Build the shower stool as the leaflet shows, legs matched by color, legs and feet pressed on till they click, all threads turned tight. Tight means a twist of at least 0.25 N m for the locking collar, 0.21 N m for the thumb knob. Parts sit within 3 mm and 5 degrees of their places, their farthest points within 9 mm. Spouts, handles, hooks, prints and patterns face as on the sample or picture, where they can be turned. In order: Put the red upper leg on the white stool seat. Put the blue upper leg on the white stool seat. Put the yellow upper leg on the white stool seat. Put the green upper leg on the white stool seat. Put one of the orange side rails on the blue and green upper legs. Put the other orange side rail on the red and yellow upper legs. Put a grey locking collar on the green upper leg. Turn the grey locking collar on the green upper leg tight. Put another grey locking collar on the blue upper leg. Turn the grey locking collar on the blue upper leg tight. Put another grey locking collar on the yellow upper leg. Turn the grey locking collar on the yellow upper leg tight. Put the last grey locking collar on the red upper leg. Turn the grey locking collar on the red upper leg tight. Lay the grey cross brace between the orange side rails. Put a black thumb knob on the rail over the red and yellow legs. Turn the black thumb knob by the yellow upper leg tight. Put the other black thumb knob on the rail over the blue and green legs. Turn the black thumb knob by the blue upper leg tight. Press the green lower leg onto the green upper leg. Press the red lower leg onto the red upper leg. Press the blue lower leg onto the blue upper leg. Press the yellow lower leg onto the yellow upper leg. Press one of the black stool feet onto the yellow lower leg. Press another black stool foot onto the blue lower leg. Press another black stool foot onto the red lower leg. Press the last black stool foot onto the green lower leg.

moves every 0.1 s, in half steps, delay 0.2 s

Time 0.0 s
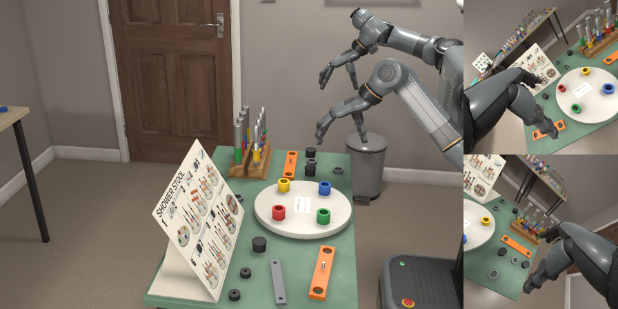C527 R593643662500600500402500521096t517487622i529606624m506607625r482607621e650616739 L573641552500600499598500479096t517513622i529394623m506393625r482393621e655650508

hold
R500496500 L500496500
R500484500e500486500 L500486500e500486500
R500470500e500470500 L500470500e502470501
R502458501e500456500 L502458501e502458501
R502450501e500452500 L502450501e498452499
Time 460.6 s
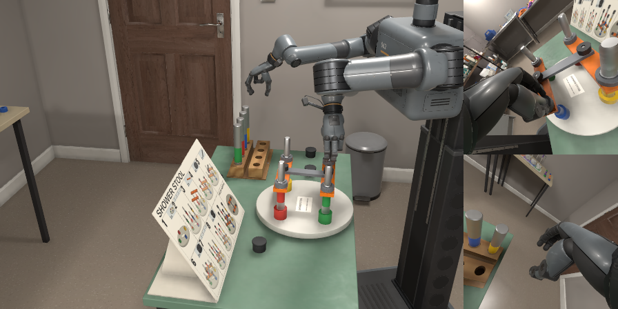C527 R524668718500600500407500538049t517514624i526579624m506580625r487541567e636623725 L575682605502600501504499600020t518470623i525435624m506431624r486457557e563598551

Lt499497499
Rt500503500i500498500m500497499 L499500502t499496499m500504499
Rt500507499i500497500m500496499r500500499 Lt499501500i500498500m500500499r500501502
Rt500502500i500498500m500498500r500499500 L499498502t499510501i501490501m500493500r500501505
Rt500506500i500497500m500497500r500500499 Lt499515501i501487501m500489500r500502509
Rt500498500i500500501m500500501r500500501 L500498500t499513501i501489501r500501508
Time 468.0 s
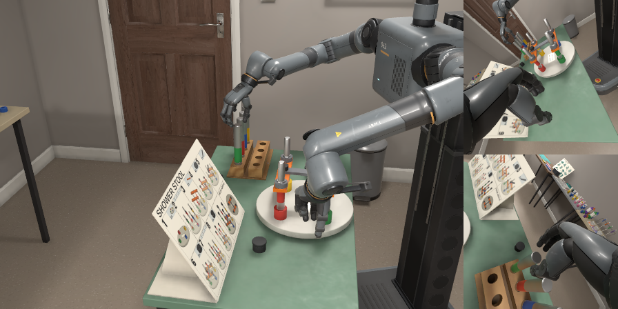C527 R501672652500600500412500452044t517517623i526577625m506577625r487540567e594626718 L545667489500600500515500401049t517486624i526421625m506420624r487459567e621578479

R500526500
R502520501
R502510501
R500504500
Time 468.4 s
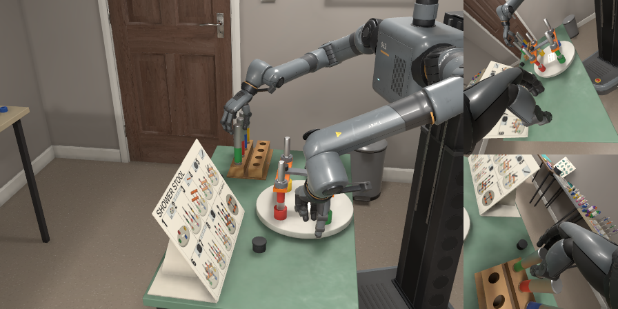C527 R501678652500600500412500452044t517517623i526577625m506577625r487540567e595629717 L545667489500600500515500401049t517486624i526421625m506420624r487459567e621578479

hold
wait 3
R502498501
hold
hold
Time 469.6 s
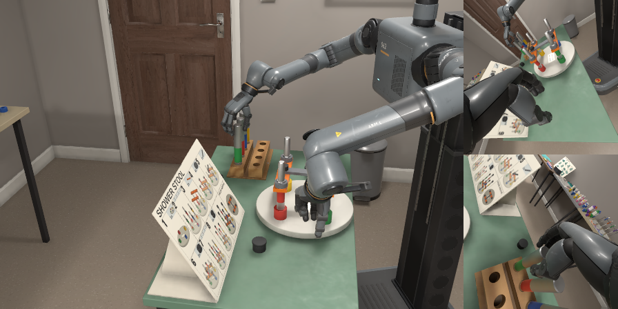C527 R502679652500600500412500452037t517520623i526573625m506574625r487540567e596630717 L545667489500600500515500401049t517486624i526421625m506420624r487459567e621578479

Rt500498500i500499500m500494500
Rt502514496i499491497m500492497r500500498
Rt504530488i499483494m500485493r500500497
Rt504536485i499481494m500484492r500500497
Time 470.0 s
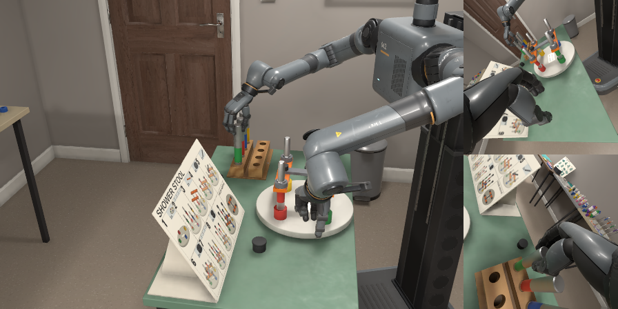C527 R502679652500600500412500452024t517526624i525567625m506565625r487540567e596630717 L545667489500600500515500401049t517486624i526421625m506420624r487459567e621578479

R500486500t503529489i499485495m500488494r500500497
R500464500t503528489r500500497
R500438500500498500500t503526490i499486495r500500497
R500416500t503524491m500489495r500500497
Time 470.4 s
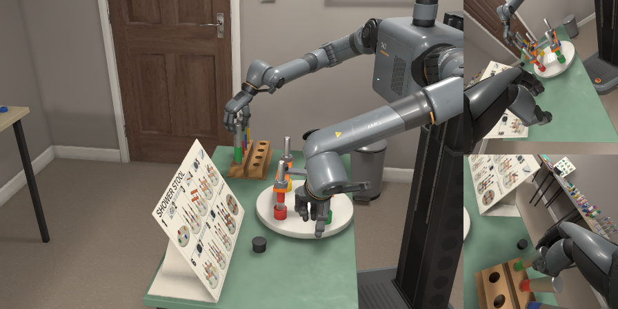C527 R502677652500600500412500452020t517528623i525565625m506564624r487540563e596629717 L545667489500600500515500401049t517486624i526421625m506420624r487459567e621578479

R501400496500498500500t503527490i499485495m500487494r500500497
R507396492500494500500t504530488i499483494m500486493
R512396483500486500500t504532487i499482494m500485493r500501498
R518398474500478500500r500501498
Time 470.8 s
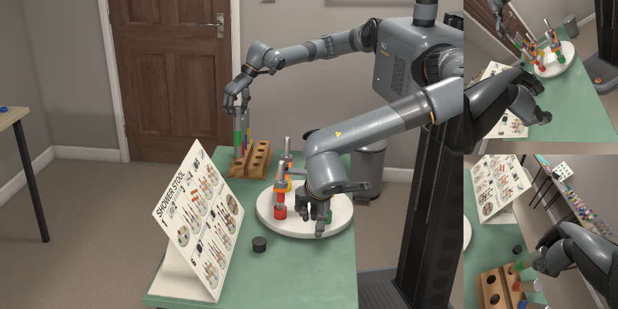C527 R502659651500600500413500450020t517528623i525565624m506564624r487540559e593622719 L545667489500600500515500401049t517486624i526421625m506420624r487459567e621578479

R528406463498474499500
R536414450498470499500r500501499
R543424442501470498500
R550436434501470498500
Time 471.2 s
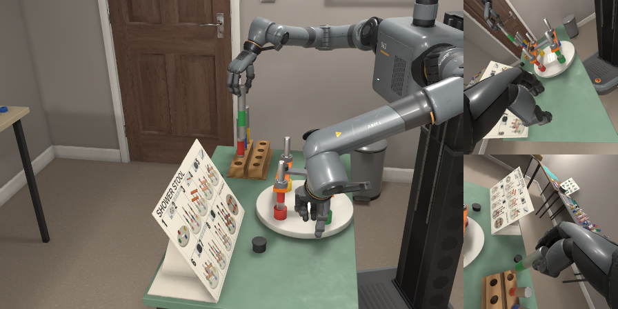C527 R507638645500600499423499436020t516528623i525565624m506564624r487541557e590614720 L545667489500600500515500401049t517486624i526421625m506420624r487459567e621578479

R554448426498470499500
R556458421498468499500t504531487i499483494m500486493r500501500
R558464419498468499500
R558468419498470499500
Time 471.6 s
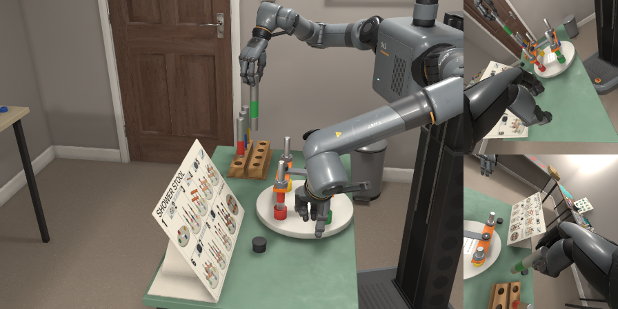C527 R518625630500600499440499420020t516528623i525565624m506564624r487542557e583611717 L545667489500600500515500401049t517486624i526421625m506420624r487459567e621578479

R559470418498470499500
R559472418498470499500
R561472418498470499500
R561470418498470499500
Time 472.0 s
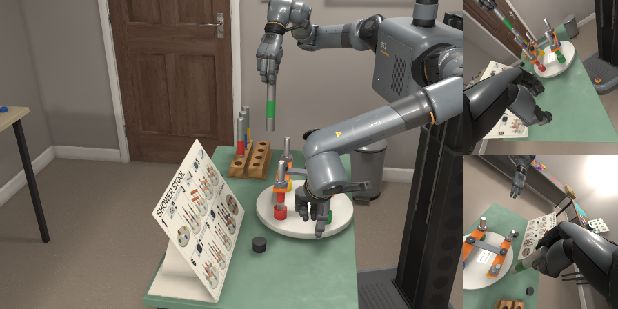C527 R531618612500600499460499408020t516529623i525565624m506564624r486543557e573611710 L545667489500600500515500401049t517486624i526421625m506420624r487459567e621578479

R561470418498470499500
R558470419498470499500
R559472418498468499500
R561476416498468499500
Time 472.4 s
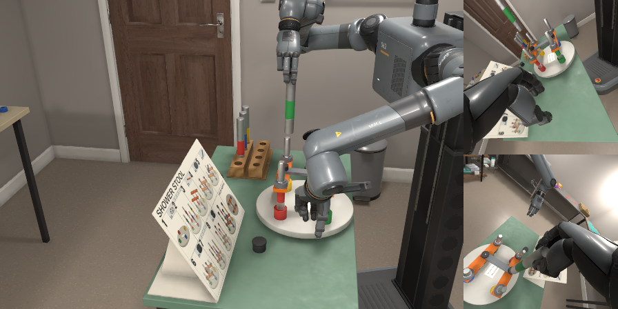C527 R544612594500600499482499402020t516529623i525565624m506564624r486543557e561609698 L545667489500600500515500401049t517486624i526421625m506420624r487459567e621578479

R561484416498470499500
R562496414498472499500
R557514423498478499500
R546534437498484499500
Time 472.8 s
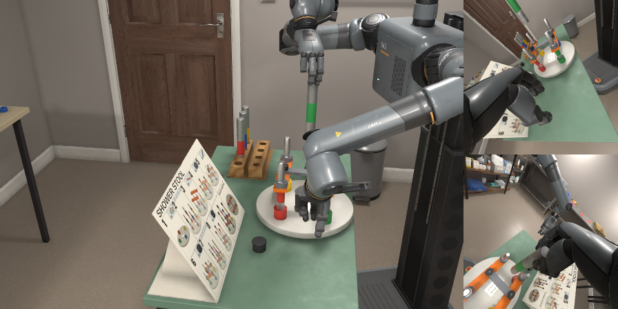C527 R558607576501600498505498400020t516529623i525565624m506564624r486543557e552606680 L545667489500600500515500401049t517486624i526421625m506420624r487459567e621578479

R529546459498490499500
R514546481
R505534497
R502516501500500500500
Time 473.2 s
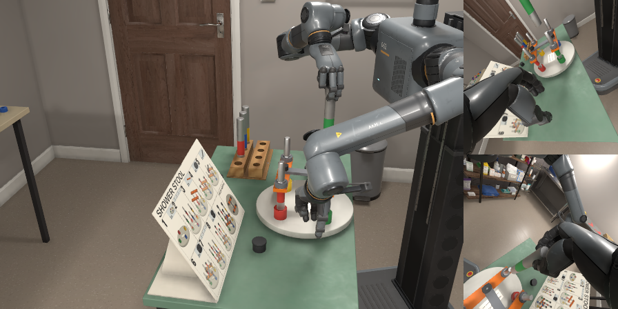C527 R566615564502600498516498401020t516529623i525565624m506564624r486543557e549607668 L545667489500600500515500401049t517486624i526421625m506420624r487459567e621578479

hold
R500498500
hold
R500502500
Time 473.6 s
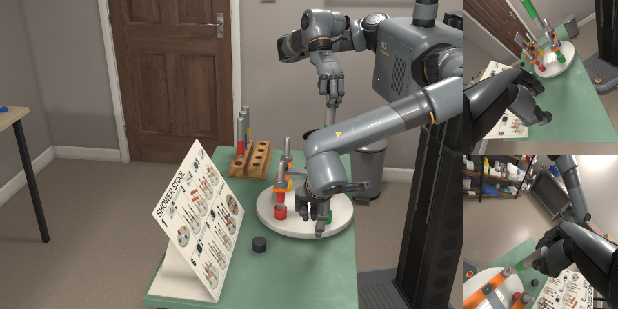C527 R567618564502600498516498401020t516529623i525565624m506564624r486543557e549610668 L545667489500600500515500401049t517486624i526421625m506420624r487459567e621578479

R502506501
R504508501
R504510499
R505510497
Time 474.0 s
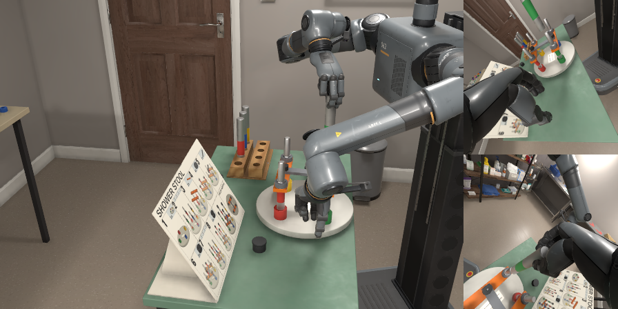C527 R567619564502600498516498401020t516529623i525565624m506564624r486543557e550610669 L545667489500600500515500401049t517486624i526421625m506420624r487459567e621578479

R504510499
R504510499
R504510499
R502510499
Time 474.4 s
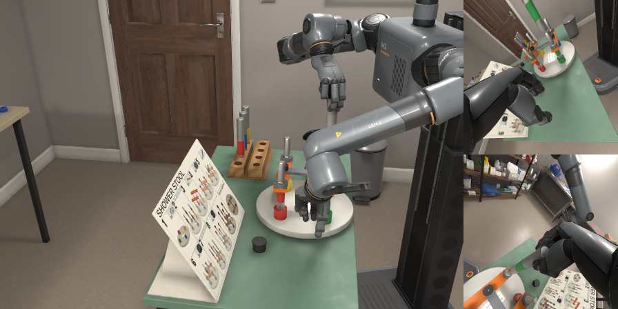C527 R568622563502600498516498401020t516529623i525565624m506564624r486543557e550611669 L545667489500600500515500401049t517486624i526421625m506420624r487459567e621578479

R500510500
R500510500
R502512501
R500512500
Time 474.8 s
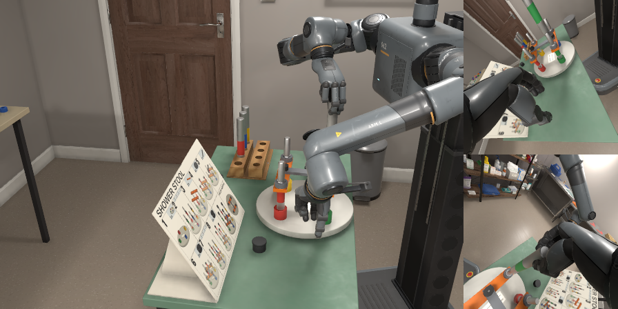C527 R568624563502600498516498401020t516529623i525565624m506564624r486543557e550612669 L545667489500600500515500401049t517486624i526421625m506420624r487459567e621578479

R500510500
R500510500
R501510498502500501500t505530488m500486494
R501510498
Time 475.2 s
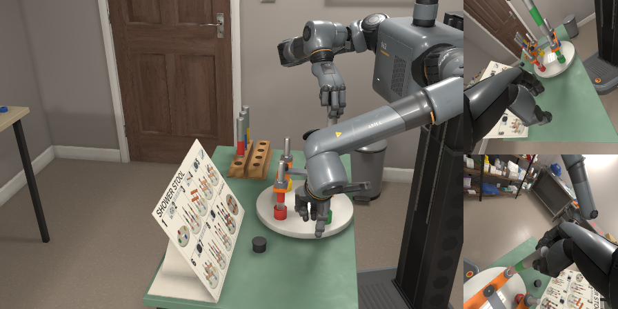C527 R568626563502600498516498401020t516529623i525565624m506564624r486543557e551614670 L545667489500600500515500401049t517486624i526421625m506420624r487459567e621578479

R501510498
R500512500
R500510500
R500510500
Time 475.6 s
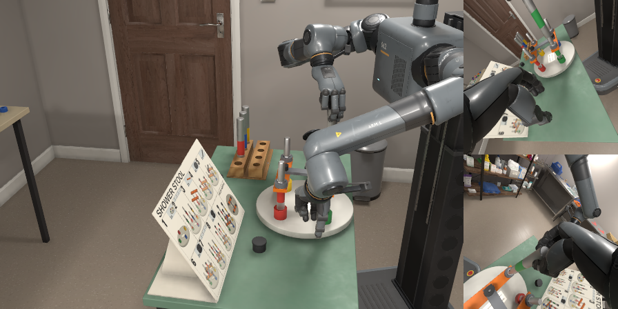C527 R568629563502600499516499401020t517529623i525565624m506564624r486543557e551614669 L545667489500600500515500401049t517486624i526421625m506420624r487459567e621578479

R502510501
R502512501
R500512500
R500510500
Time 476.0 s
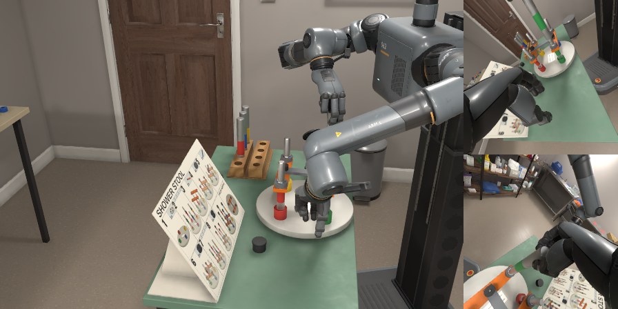C527 R568631563502600499516499401020t517529623i525565624m506564624r486543557e551616670 L545667489500600500515500401049t517486624i526421625m506420624r487459567e621578479

R499510502
R499510502
R500510500
R500510500
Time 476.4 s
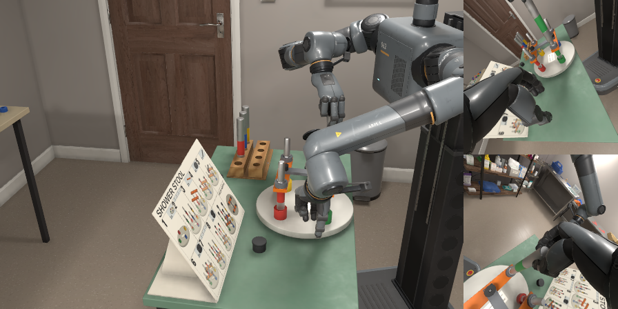C527 R568634563502600499516499401020t517529623i525565624m506564624r486543557e552617671 L545667489500600500515500401049t517486624i526421625m506420624r487459567e621578479

R500512500
R500510500
hold
hold
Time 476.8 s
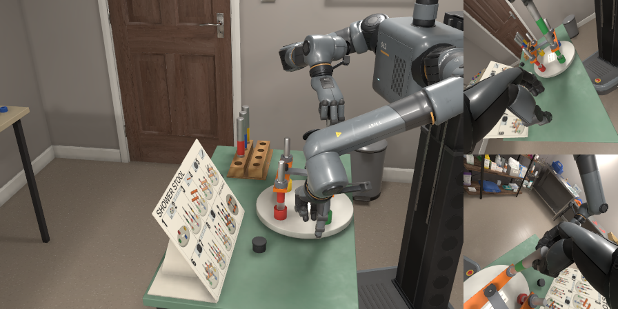C527 R568636563501600499516499401020t517529623i525565624m506564624r486543557e552618671 L545667489500600500515500401049t517486624i526421625m506420624r487459567e621578479

hold
R500506500
R502512501
R501518502
R499524502
R499528502
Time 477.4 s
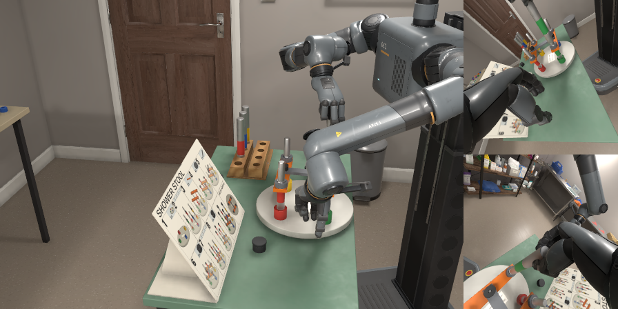C527 R568636562501600498516498401020t517529623i525565624m506564624r486543557e552618671 L545667489500600500515500401049t517486624i526421625m506420624r487459567e621578479

R498530501t504532487m500485493
R498530499
R500532500t504533486i499482494m500484493
hold
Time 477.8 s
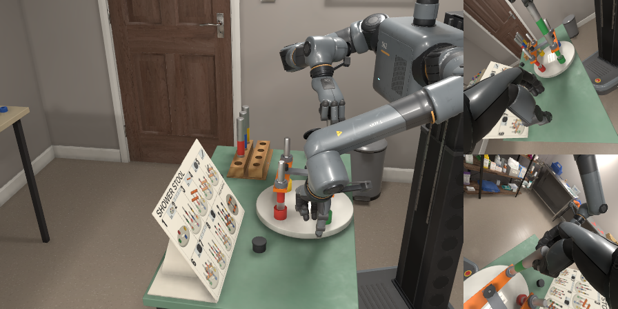C527 R568637563501600498516498401019t517529623i525565624m506564624r486543557e553619671 L546667489499600500515500401049t517486624i526421625m506420624r487459567e621578479

Rt505534485i498481494
Rt505535485m500483493
R498532501i498481493
hold
R497504497501500498500
R498508499502500499500
R498510499502500499500
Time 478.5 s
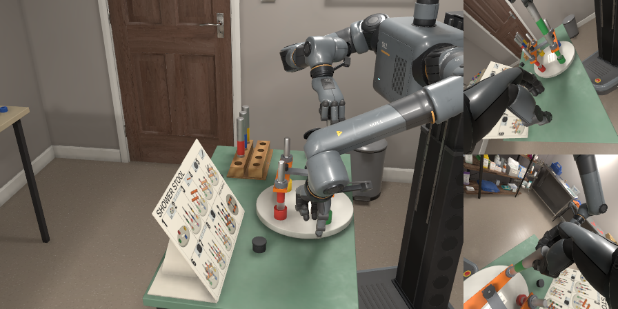C527 R569637563500600497516497401019t516529622i525565624m506564624r486543557e553619672 L546667490499600500515500401049t517486624i526421625m506420624r487459567e621578479

R500502500
R500496500502500499500t504533486i499482494m500485493
R500496500
R500496500
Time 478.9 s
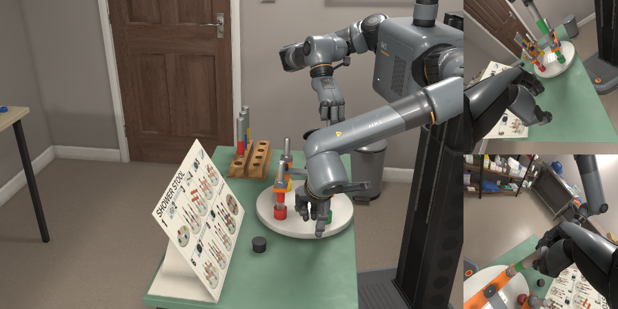C527 R568636563501600499516498401020t517528623i525565624m506564624r486543557e552618671 L545667489500600500515500401049t517486624i526421625m506420624r487459567e621578479

Rt504532487i499483494
hold
Rt502520494i499489497m500491496
R500498500t500504499i500498499m500498499
Rt500499500i500501500m500501500
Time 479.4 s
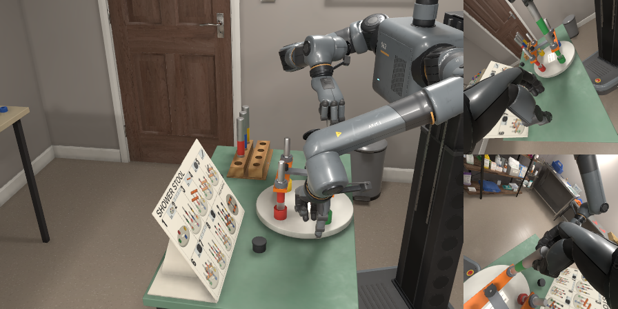C527 R568636562502600499516499401021t516528623i525565624m506564624r486543557e552618671 L545667489500600500515500401049t517486624i526421625m506420624r487459567e621578479

R500500500t500499500i500502500m500501500
Rt500499500i500502500m500502500
Rt500498500i500502500m500502500
R500490500t500493500i501507500m500508500r500499503
R502468501t500491500i501509500m500510500r500499505
R499446504r500499505
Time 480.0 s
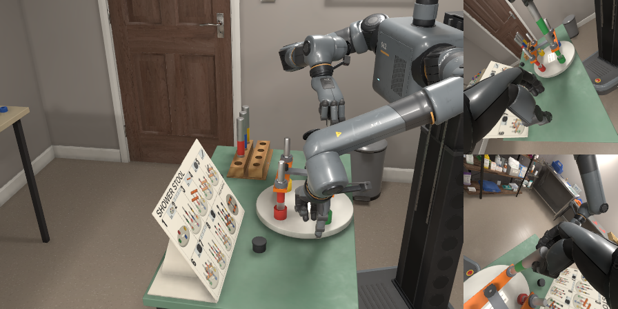C527 R568636562502600499516499401026t516525623i525568624m506567624r486543557e552618671 L545667489500600500515500401049t517486624i526421625m506420624r487459567e621578479

R495426509t500497500i500503500r500499505
R486432527500498500500r500499504
R468466557r500499504
R452502582500496500500
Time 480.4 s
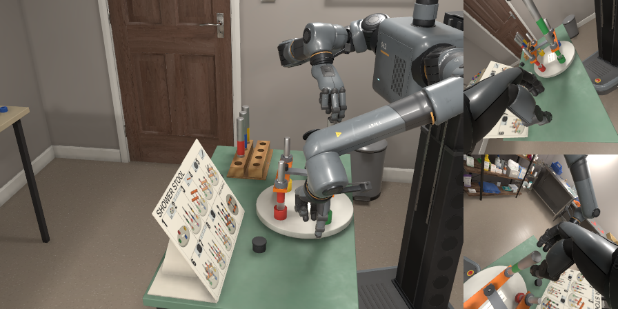C527 R568625563501600499516499401043t516517623i526577625m506576624r487542563e550613669 L545667489500600500515500401049t517486624i526421625m506420624r487459567e621578479

R445520592500492500500
R445528590502492501500
R448534587502492501500
R449536585502490501500
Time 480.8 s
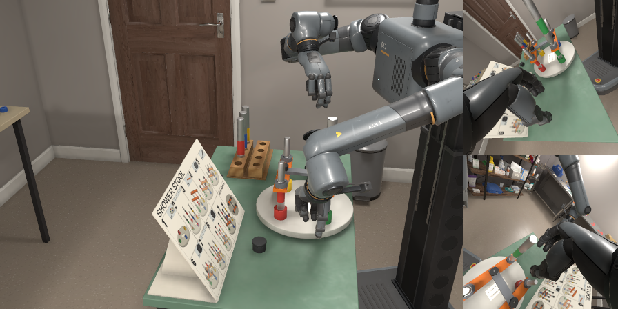C527 R559623578501600499520498402044t516517623i526577625m506577624r487541566e555614683 L545667489500600500515500401049t517486624i526421625m506420624r487459567e621578479

R449534585502490501500
R449534585502490501500
R448536587502490501500
R448536587502490501500
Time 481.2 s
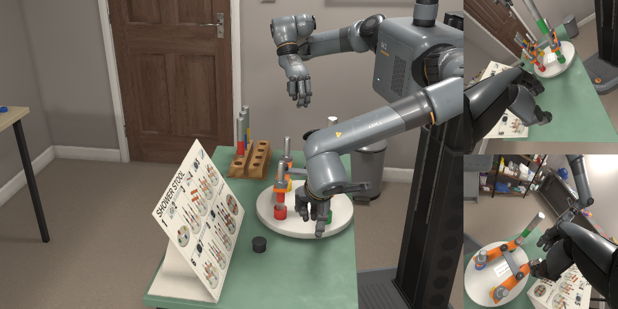C527 R547630597501600499526499404044t516517623i526577625m506577624r487541566e564617698 L545667489500600500515500401049t517486624i526421625m506420624r487459567e621578479

R449534585502492501500
R449534585502492501500
R449534585502490501500
R449534585502490501500
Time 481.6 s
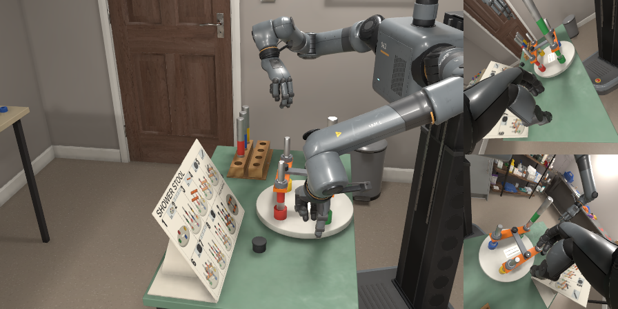C527 R536638616501600499533499406044t516517623i526577625m506577624r487541566e572618707 L545667489500600500515500401049t517486624i526421625m506420624r487459567e621578479

R448534587502490501500
R449536585502490501500
R449536585500492500500
R449536585500492500500
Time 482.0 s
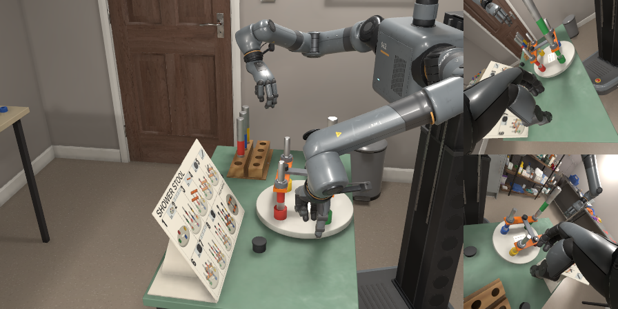C527 R524645634500600500540499408044t516517623i526577625m506577624r487541566e577618711 L545667489500600500515500401049t517486624i526421625m506420624r487459567e621578479

R450540583502490501500
R453542578502492501500
R458542569501494502500
R466542557
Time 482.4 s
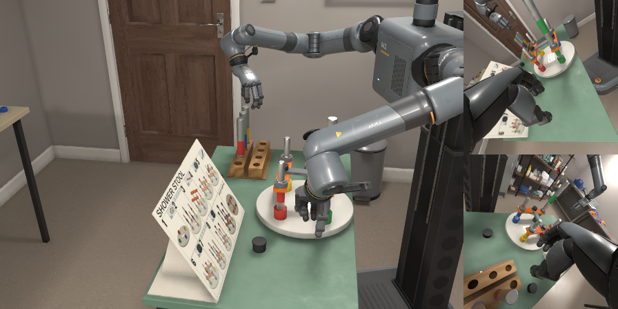C527 R513654653501600499546499411044t516517623i526577625m506577624r487541566e577619710 L545667489500600500515500401049t517486624i526421625m506420624r487459567e621578479

R478538537502498501500
R487530521
hold
R499504502
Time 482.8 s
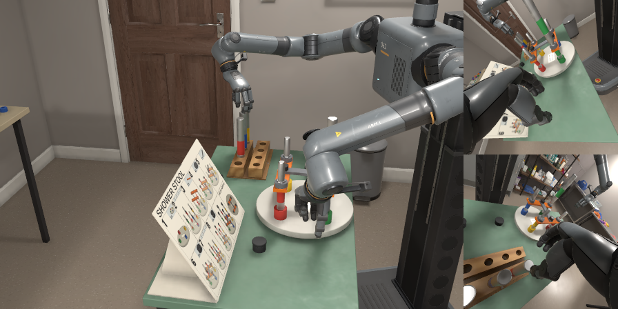C527 R505663665500600499549499413044t516517623i526577625m506577624r487541566e574620708 L545667489500600500515500401049t517486624i526421625m506420624r487459567e621578479

R501500498
hold
R498506499
R494520500
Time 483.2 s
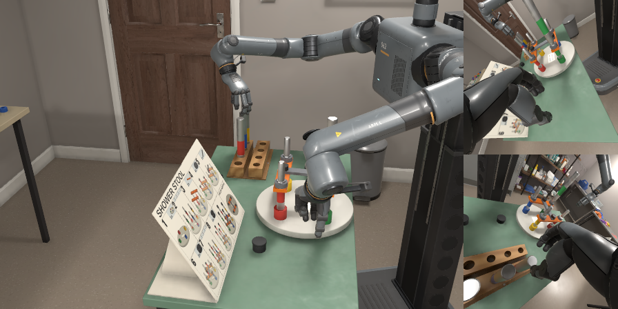C527 R505665666500600500549500413044t516517623i526577625m506577624r487541566e574620707 L545667489500600500515500401049t517486624i526421625m506420624r487459567e621578479

R492534500
R496540501
R499540502502500501500
R500536500
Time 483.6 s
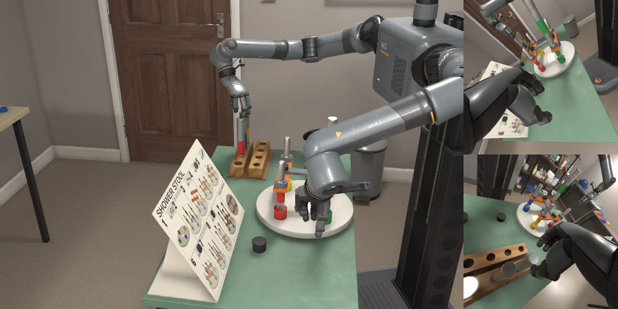C527 R504669666500600500549500413044t516517623i526577625m506577624r487541566e573622706 L545667489500600500515500401049t517486624i526421625m506420624r487459567e621578479

R500530500e499504498
R500524500
R500518500
hold
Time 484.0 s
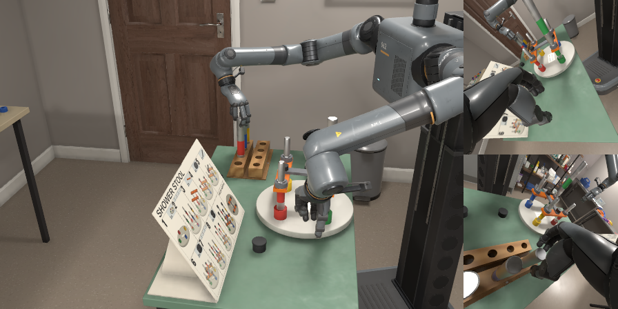C527 R503677666500600500549500413044t516517623i526577625m506577624r487541566e573624705 L545667489500600500515500401049t517486624i526421625m506420624r487459567e621578479

hold
hold
Rt500504500i500496500m500496500
Rt500510500i499490500m500490500
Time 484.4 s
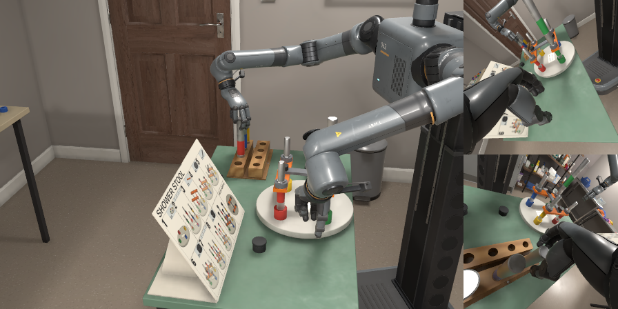C527 R503679666500600500549501413044t516517623i526577625m506577624r487541566e573625704 L545667489500600500515500401049t517486624i526421625m506420624r487459567e621578479

Rt500511500i499488500m500488500
Rt500510500i499489500m500489500
Rt500507500i500495500m500495500
Rt501502499i500497499m500499499
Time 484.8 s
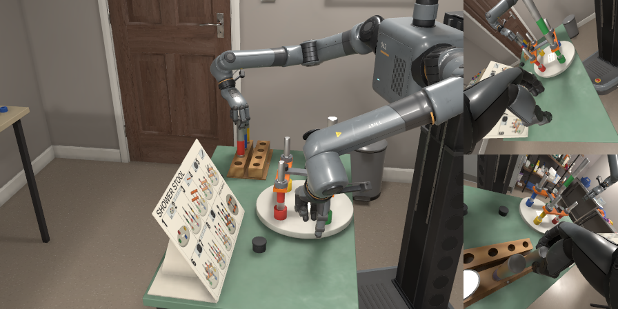C527 R503679666500600500549501413024t516526623i525567625m506566625r487541566e573625705 L545667489500600500515500401049t517486624i526421625m506420624r487459567e621578479

Rt503520493i499489496m500492495r500500498
Rt505534485i499481493m500485492r500500497
R500490500t506540481i498478491m500483491r500500497
R500468500t505533486i498480493m500485494r500500497
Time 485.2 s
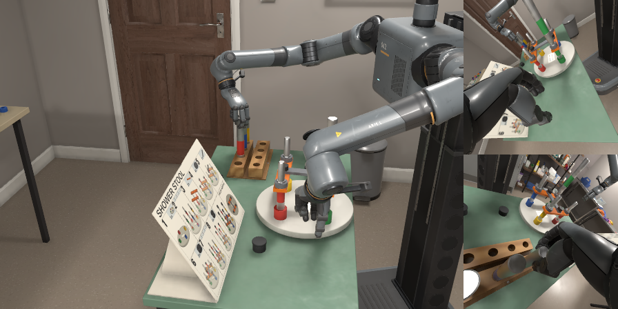C527 R503679666500600501549501413020t516528623i525566625m506563623r487541565e573624705 L545667489500600500515500401049t517486624i526421625m506420624r487459567e621578479

R501440498t504526490i499483494m500488495r500500497
R502416494t504525491i499484494m500489495r500500497
R508406480t504527490i499483494m500488495r500500497
R515416450t504529489i499482494
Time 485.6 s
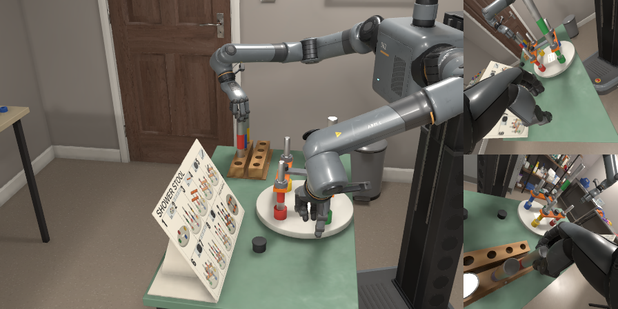C527 R503670666500600500549501413019t516529623i525566625m506563624r487541561e573622706 L545667489500600500515500401049t517486624i526421625m506420624r487459567e621578479

R523430423t505531487i498481493m500486494r500501497
R525440411t505530488e488490492
R526446408499500498500m500487494e485492487
R529450406t505529488r500501499e481494482
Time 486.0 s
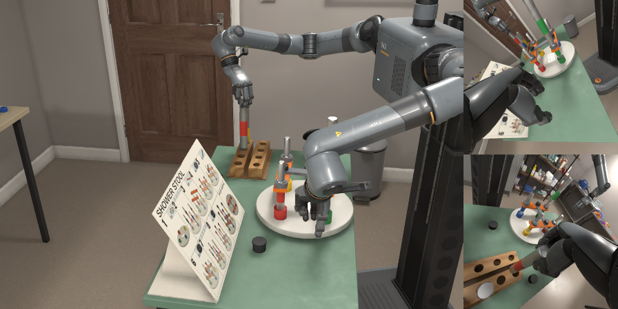C527 R507653654499600501549501413019t516529623i525566625m506563624r487541558e572618707 L545667489500600500515500401049t517486624i526421625m506420624r487459567e621579479

R529452404
R527452404498500499500
R529454404
R529454404
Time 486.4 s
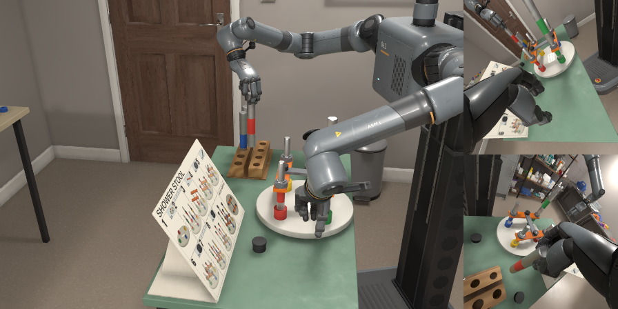C527 R513642633500600501549500413019t516529623i525566625m506563624r486542557e568617703 L545667489500600500515500401049t517486624i526421625m506420624r487459567e621578479

R527454404498502499500
R529452404
R529454404499500498500
R529454406
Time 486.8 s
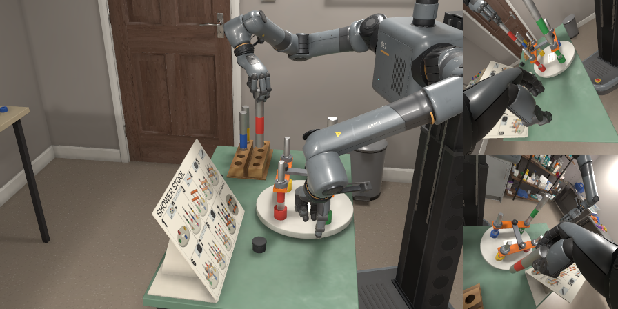C527 R520632612501600500549500413019t516529623i525566625m506563624r486542557e561616694 L545667489500600500515500401049t517486624i526421625m506420624r487459567e621578479

R527454404498500499500e467476442
R530456402
R529460406498500499500
R527468412
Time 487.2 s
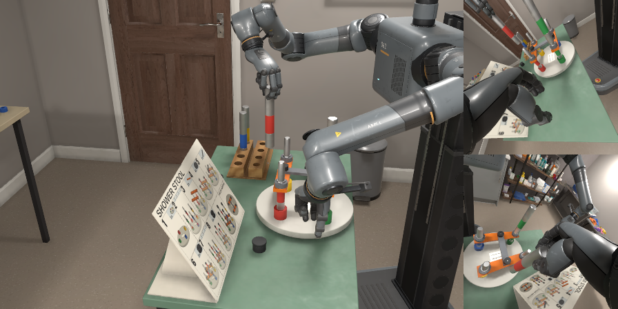C527 R526622591502600500549499413019t516529623i525566625m506563624r486542557e553612681 L545667489500600500515500401049t517486624i526421625m506420624r487459567e621578479

R523482425
R516500446
R510508467
R504506487
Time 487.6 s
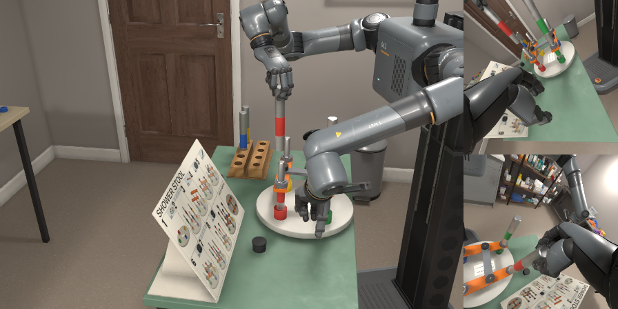C527 R532617573502600500549499413019t516529623i525566625m506563624r486542557e549607667 L545667489500600500515500401049t517486624i526421625m506420624r487459567e621578479

hold
hold
hold
hold
